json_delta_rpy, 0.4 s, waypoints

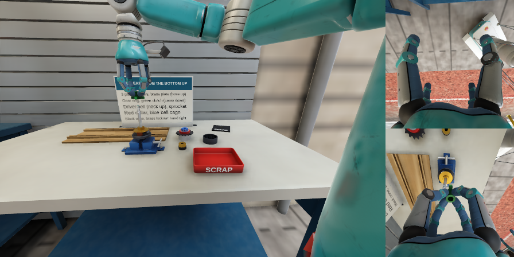R 536 -235 197, 0 0 -100, -7 100 0, 13, tips 0 -12 123, 14 0 122, 0 14 122, -12 0 122. L 471 249 130, 0 0 -100, 0 -100 0, 126, tips 0 73 123, 73 0 123, 0 -73 123, -73 0 123. Base. Head -46 18. Camera 142 -67 215, 66 -68 -32, -72 -70 0

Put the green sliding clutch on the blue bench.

{"right": {"position": {"x": -77.2, "y": 15.5, "z": -15.0}, "rotation": {"roll": 0.0, "pitch": 0.1, "yaw": 0.0}, "grip": 0.00, "thumb": {"thumb_x": 0.0, "thumb_y": 8.7, "thumb_z": -4.3}, "index": {"index_x": -12.0, "index_y": 0.0, "index_z": -6.0}, "middle": {"middle_x": 0.0, "middle_y": -14.0, "middle_z": -7.0}, "ring": {"ring_x": 11.7, "ring_y": 0.0, "ring_z": -6.7}}, "left": {"position": {"x": 0.1, "y": 0.0, "z": 0.0}}}
